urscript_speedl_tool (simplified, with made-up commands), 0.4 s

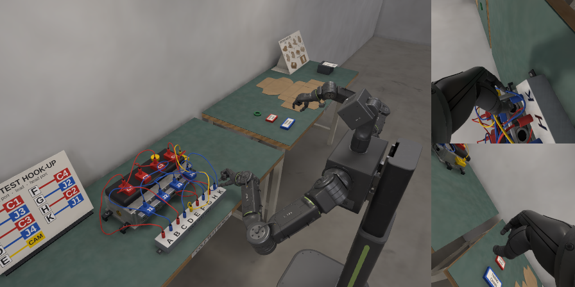R 455 862 1550, -18 94 28, -92 -26 30, 15, tips 12 20 104, 13 59 105, 5 37 62, -8 34 55, -18 32 50. L 30 1053 1161, -81 58 9, -10 0 -99, 14, tips 12 -20 105, 13 -59 105, 6 -36 62, -8 -34 55, -18 -32 50. Base. Camera 1137, 0 58 82, 100 -1 0

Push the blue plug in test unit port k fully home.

right: speedl(in_tool([0.000, 0.000, 0.000, 0.00, 0.00, 0.00]), a=5)
right: rq_move(206)
right: set_thumb([0.000, 0.000, 0.000])
right: set_index([0.000, 0.000, 0.000])
right: set_middle([0.000, 0.000, 0.000])
right: set_ring([0.000, 0.000, 0.000])
right: set_little([0.000, 0.000, 0.000])
left: speedl(in_tool([0.003, -0.001, 0.011, 0.00, 0.00, 0.00]), a=5)
left: rq_move(210)
left: set_thumb([0.000, 0.000, 0.000])
left: set_index([0.000, 0.000, 0.000])
left: set_middle([0.000, 0.000, 0.000])
left: set_ring([0.000, 0.000, 0.000])
left: set_little([0.000, 0.000, 0.000])
set_base([0.000, 0.000, 0.000])
